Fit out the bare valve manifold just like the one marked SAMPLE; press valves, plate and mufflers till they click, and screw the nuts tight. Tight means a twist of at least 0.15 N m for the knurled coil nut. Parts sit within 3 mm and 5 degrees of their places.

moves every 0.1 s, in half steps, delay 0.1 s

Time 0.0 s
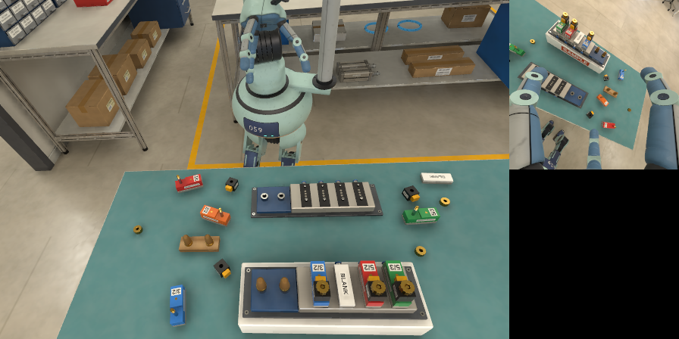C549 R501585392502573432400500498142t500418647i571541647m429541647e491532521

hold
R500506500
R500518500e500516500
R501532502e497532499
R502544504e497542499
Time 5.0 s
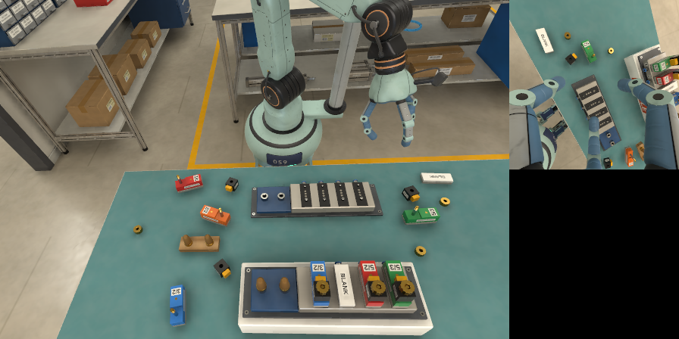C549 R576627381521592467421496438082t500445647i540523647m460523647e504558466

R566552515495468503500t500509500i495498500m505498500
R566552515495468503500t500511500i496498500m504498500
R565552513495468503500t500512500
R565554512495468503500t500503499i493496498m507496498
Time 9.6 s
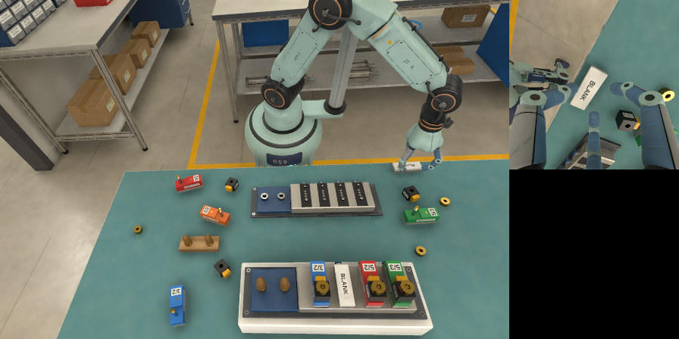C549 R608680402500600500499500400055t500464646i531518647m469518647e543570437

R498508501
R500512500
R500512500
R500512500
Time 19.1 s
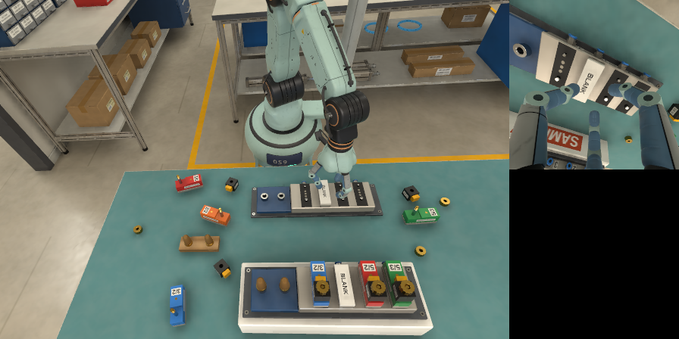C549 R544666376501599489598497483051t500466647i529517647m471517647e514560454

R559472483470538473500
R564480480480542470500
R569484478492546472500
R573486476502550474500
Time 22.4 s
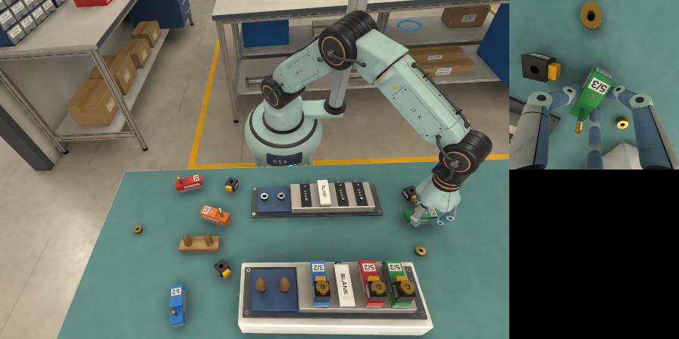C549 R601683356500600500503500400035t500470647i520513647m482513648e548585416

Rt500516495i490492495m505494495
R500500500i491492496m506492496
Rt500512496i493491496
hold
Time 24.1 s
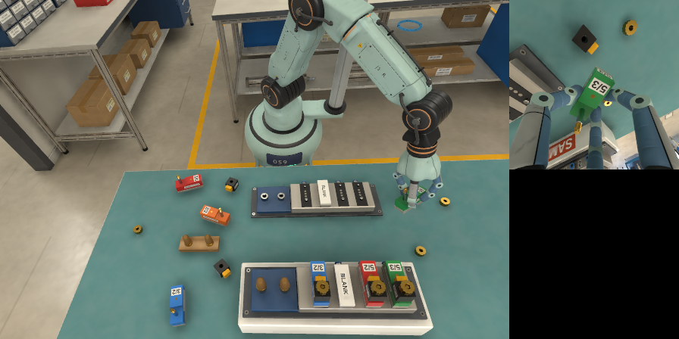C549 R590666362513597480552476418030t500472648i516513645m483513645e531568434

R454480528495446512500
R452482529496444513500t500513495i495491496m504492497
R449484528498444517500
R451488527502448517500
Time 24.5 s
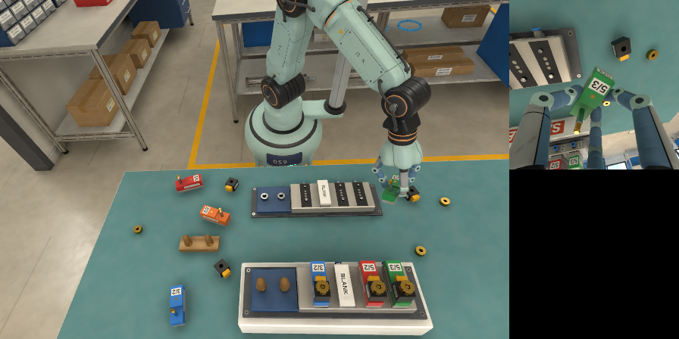C549 R580662369513597481582479447030t500472648i516513645m483513645e523563442

R451496527514450518500
R452504525522454520500i496491497
R461518520524460519500
R472530515518470513500
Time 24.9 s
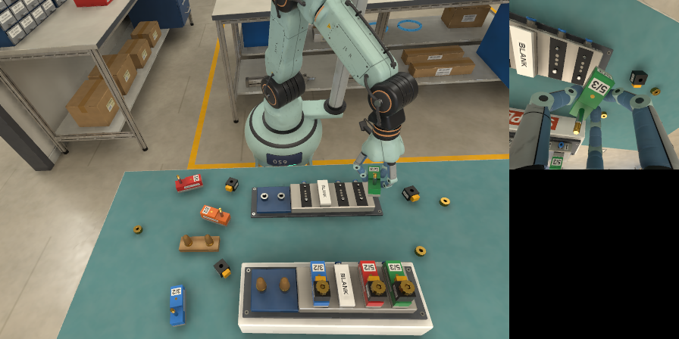C549 R568661375504600495599495485030t500472648i516513645m483513645e521563444

R486532507511482508500
R495524503505490504500
R498514501i497490497m503492498
hold
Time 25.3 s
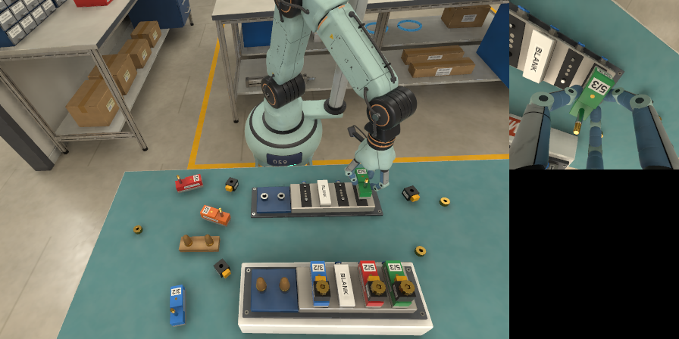C549 R565667377499600502600501497030t500472648i516513645m483513645e523564440

hold
hold
R502502499i494493497m506494497
R502506499499500503500
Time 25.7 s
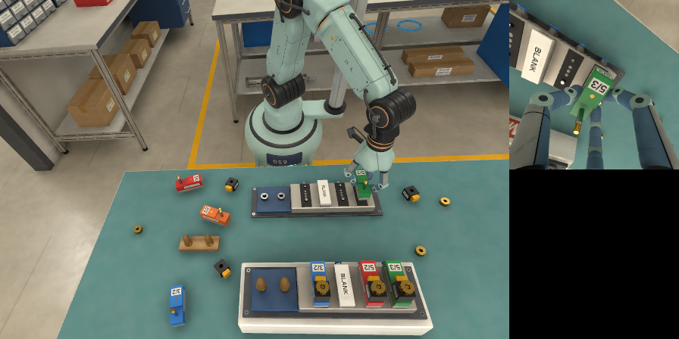C549 R565668377499600502600501497030t500472648i516513645m483513645e523564440

R502510499
R502510499499500503500
R500510500500500504500
R500510500500500504500
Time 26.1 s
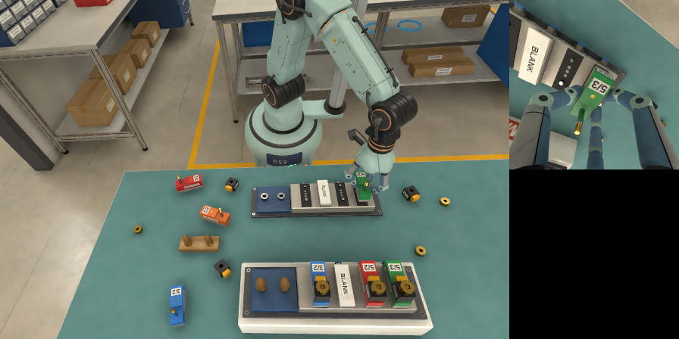C549 R565670377497600501600503497030t500472647i516513645m484514645e524565439

R502510499
R500510500
R500510500
R500510500
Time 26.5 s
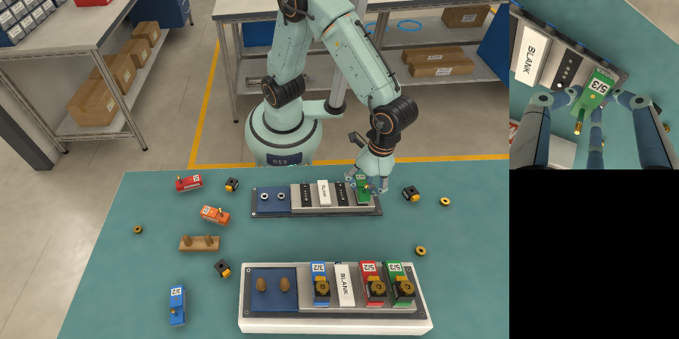C549 R565672377495600501600505497030t500472647i516513645m484513645e525565438

R500512500
R498512501
R498512501
R500498500
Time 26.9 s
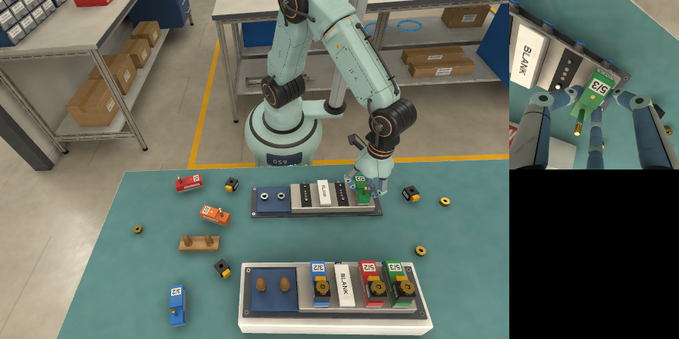C549 R565674377495600501600505497029t500473647i515514645m485514645e526566437

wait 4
Rt500512496m503492497
R501498502
R501496502
R501494502
hold
hold
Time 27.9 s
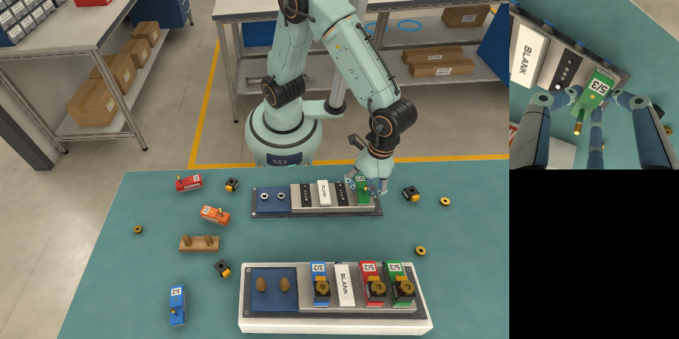C549 R565674377495600501600505498029t500472647i514514645m485513645e525566437

Ri496494497m504494497
Rt500506498i499496499m502497499
R498498501t500499500i501500500m499500500
Rt500498500i502501500m498501500
Rt500496500i504502500m496502500
Rt500494499i510503500m491503500
R500500500t500497499i513503501m488502501
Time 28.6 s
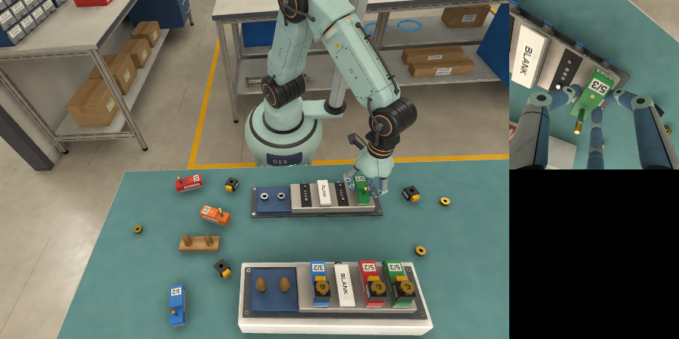C549 R565673377495600501600505497036t500469648i517516645m482515645e525566437

Rt500500499i509501501m491501501
R500498500m496500501
R500482500i501499501
R498460501497500499500t500501500
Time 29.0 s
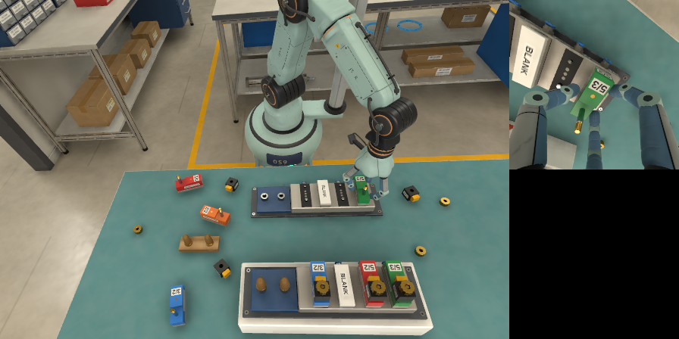C549 R565673377495600502600505497048t500467646i527517646m473517646e525566437

R490436498494504497500
R475420495488508495500m500499500
R444426488477514490500
R416442481465518484500t500505500i496497500m503497500
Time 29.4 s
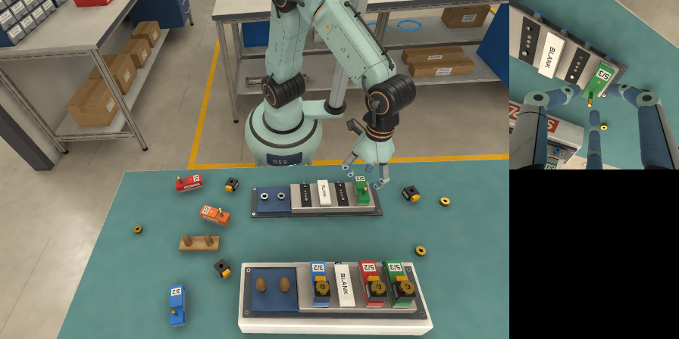C549 R561658376499600494600501493048t500468646i527516647m473516646e520562445

R399460478460520483500
R392476475460522484500t500505500i495497500m504498500
R388488470470526491500t500503500m504498500
R382496468482530496500t500502499i496498498m503499499
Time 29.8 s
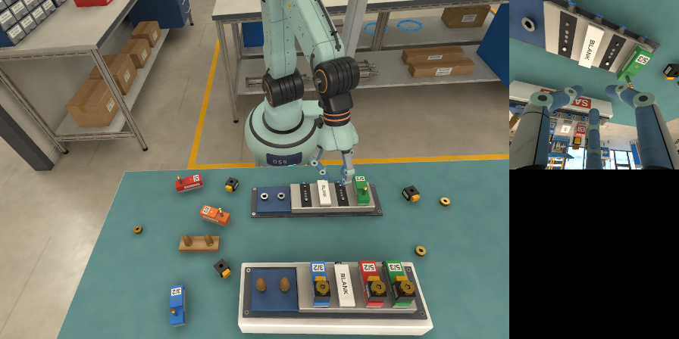C549 R539651370508594466597484479038t500473646i523514647m476514646e510558465

R381504465493532499500t500506498i492495497m507496498
R381508465498532501500t500501500i498499500m501499500
R381510465498534501500t500503499i496497499m504498499
R379514466498534501500t500498502i504502502m498501502
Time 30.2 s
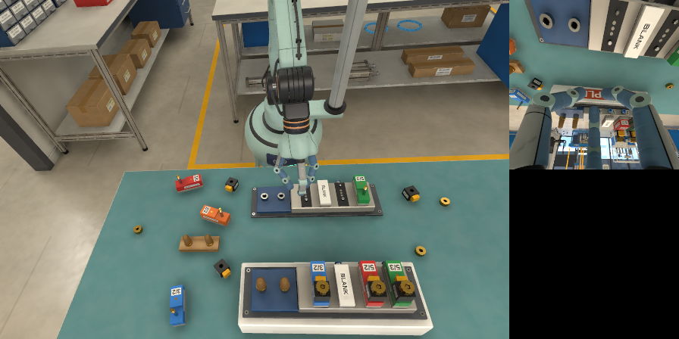C549 R514651363501592460589481459028t500477646i518511645m480511645e513558468

R379516466498534501500t500498501m498501501
R378518464498534501500
R381520465501532502500
R382522464506530503500
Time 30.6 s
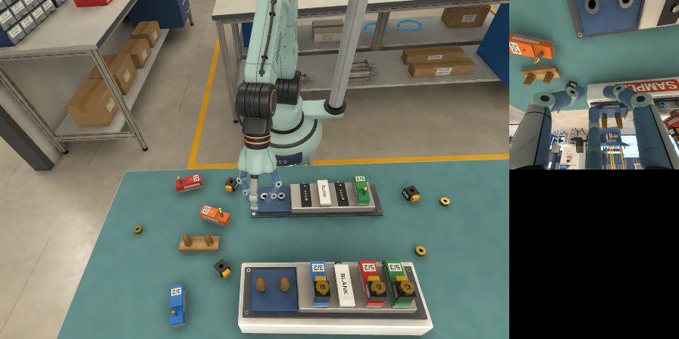C549 R487654355492591460576480438033t500475647i521512647m479512646e514559457

R382528464507528501500
R383534466506526499500
R402540472504520498500
R426544480502514499500
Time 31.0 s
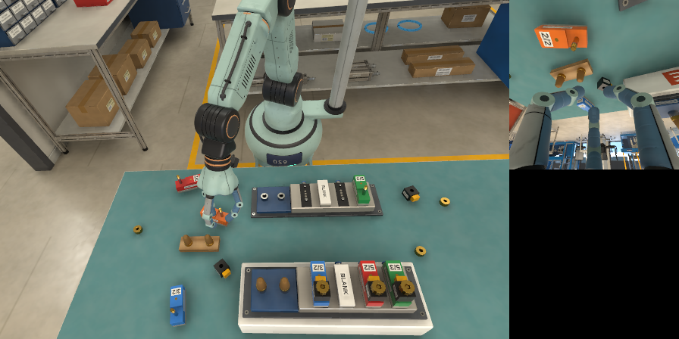C549 R463660348486593467563483424033t500475647i521512647m478512646e507563441

R455540487500508500500
R481532494498504501500
R495518498
hold
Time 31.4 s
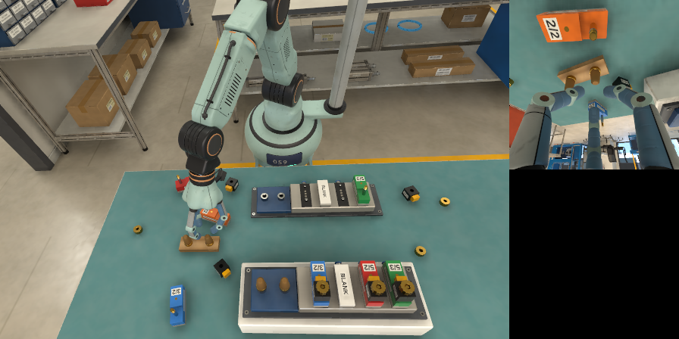C549 R454668346485593468558482421034t500475647i521512647m478512646e501568433

hold
hold
R504512500
R506526499
R504538500
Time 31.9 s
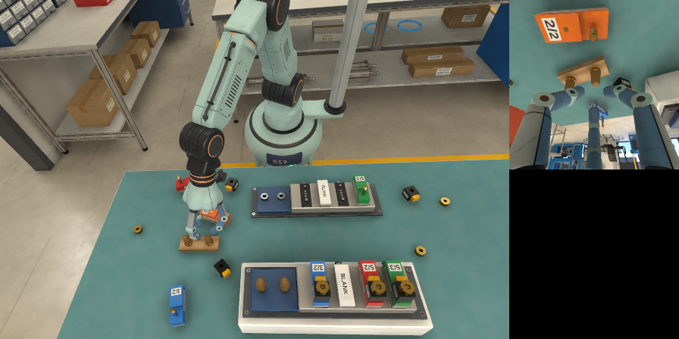C549 R455670346485593468559482421034t500475647i521512647m478512646e501568432

R500540500t500506500i495497500m505497500
R500538500t500510500m509495500
R500530500t500505500i495497500m506497500
R501516502t500505500i495497500m504497500
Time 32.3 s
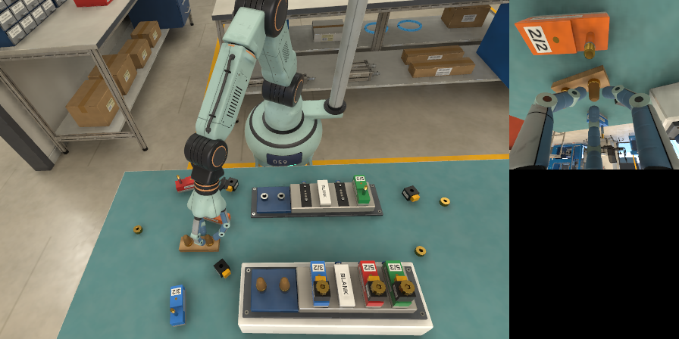C549 R455677346485593468558482421025t500480647i518511647m482510647e500570429

Rt500502499i497498499m502499499
R500500500t500505498i494496497m506496497
Ri495497497
Rt500503499i497498498m504498498
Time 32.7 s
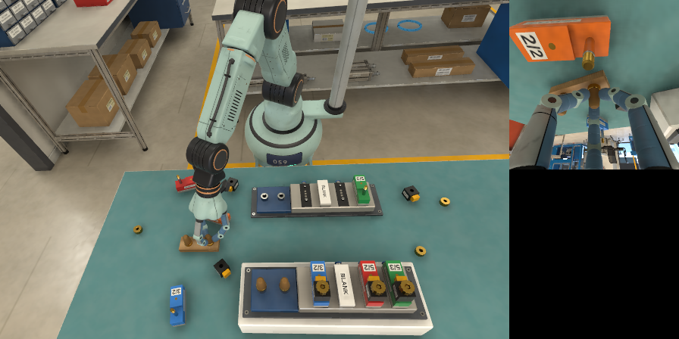C549 R455679346485593468558482421015t500484646i514508646m486508646e500570428

Rt500504499i496498498m504498498
hold
Rt500504498
Rm504497498
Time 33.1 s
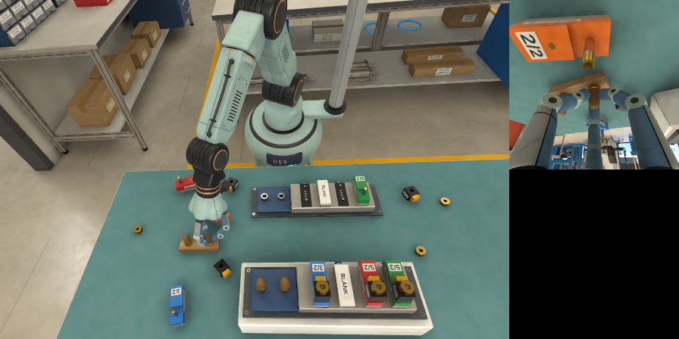C549 R455679346485593468559482421015t500485646i514508646m487508646e500570428

hold
R500496500i495497498m505497498
R500482500
R501464502
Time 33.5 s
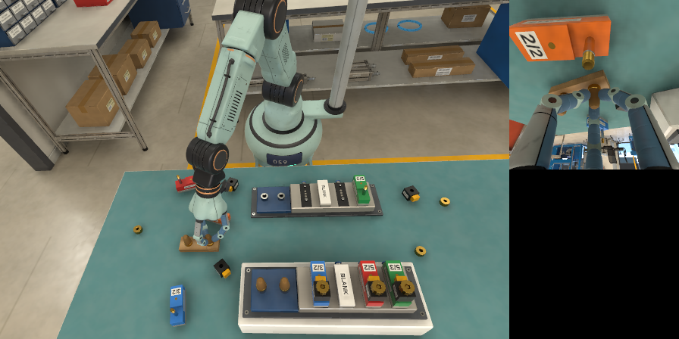C549 R455679346485593468559482421015t500485646i514508646m487508646e500570429

R515446512498496501500t500504498i495497497
R534432523495492503500m505497497
R560438539495486503500t500505498
R581450553495482503500
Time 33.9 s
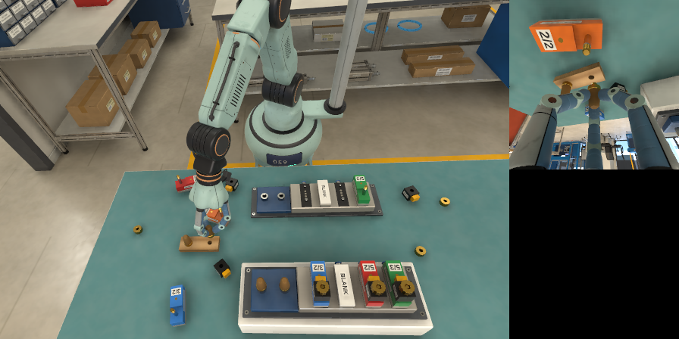C549 R460666349485592464562481424014t500485646i513508646m487508646e506564441

R592466560499480503500i494497497m506496497
R593478562503480501500
R595488561504478500500
R598494564506476499500
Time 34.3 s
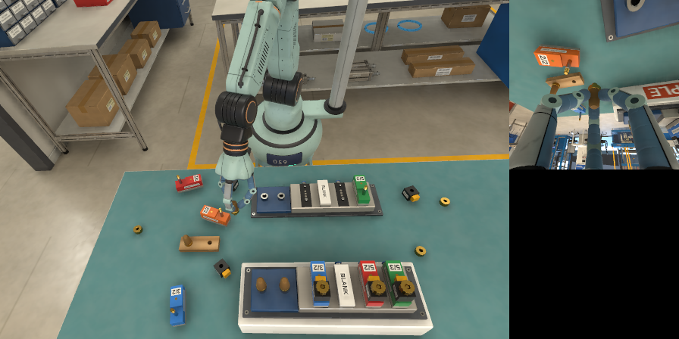C549 R477660360487591461571481433014t500485646i513508646m487507645e513559455

R597502562507478496500
R594510560509480495500
R578526550509484495500
R556538534505490497500
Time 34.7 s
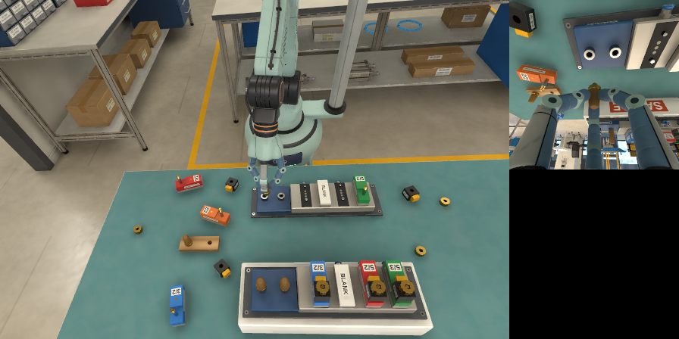C549 R500660375495593464582484445014t500485646i513508646m487507645e516557472

R530538518504494498500
R513530507
R503518501
Ri495496497
